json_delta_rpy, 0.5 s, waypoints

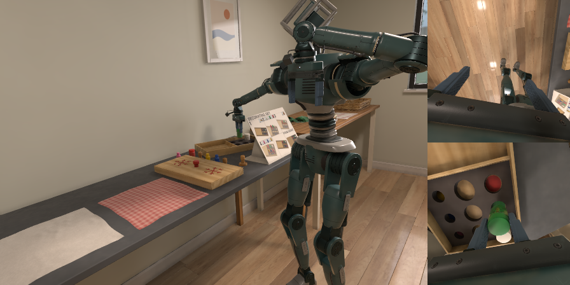R 25 -759 899, -1 0 -100, 0 -100 0, 39. L 359 292 1222, 0 0 -100, 1 -100 0, 110. Base. Camera 996 1000 1336, -38 -89 -25, -91 41 -8

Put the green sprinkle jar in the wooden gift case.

{"right": {"position": {"x": 0.0, "y": 0.0, "z": -20.0}, "rotation": {"roll": 0.6, "pitch": -0.3, "yaw": 0.4}, "grip": 0.32}, "left": {"position": {"x": 0.8, "y": 0.7, "z": -0.9}, "rotation": {"roll": 0.1, "pitch": 0.0, "yaw": -0.5}}, "base": {"forward": 0.0, "left": -0.1, "turn_left": 0.0}}
